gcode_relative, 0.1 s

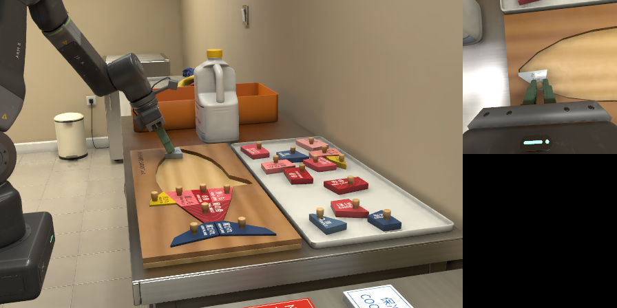R 463 249 45, 41 1 -91, 2 -100 0, 12. Base. Camera 372 -1033 417, 19 94 -30, 98 -20 -2

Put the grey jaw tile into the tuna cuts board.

G91 G1 X-0.9 Y0.2 Z-1.2 A0.0 B0.0 C0.0 S27.4
